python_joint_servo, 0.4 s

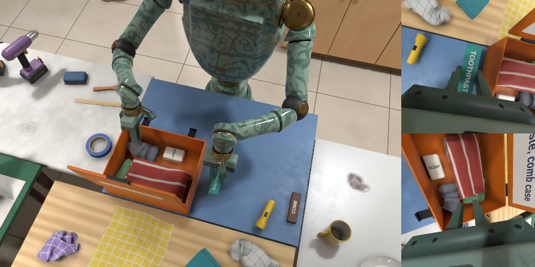R joints 51 26 -40 93 80 -116 -19, 559 -175 210, 33 11 -94, 93 11 34, 22. L joints 54 21 -51 84 68 -108 83, 584 160 170, 37 4 -93, 11 -99 0, 31. Torso joints 410. Base. Camera 1025 304 1368, -43 -20 -88, -38 92 -2
right.servo_j([0.883, 0.450, -0.702, 1.628, 1.401, -2.024, -0.339])
right.gripper.move(0.022)
left.servo_j([0.944, 0.372, -0.885, 1.459, 1.183, -1.890, 1.451])
left.gripper.move(0.031)
torso.move(0.410)
base.move(0.000, 0.000, 0.000)

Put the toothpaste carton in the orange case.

left.servo_j([1.016, 0.242, -0.873, 1.296, 1.144, -2.006, 1.746])
left.gripper.move(0.029)
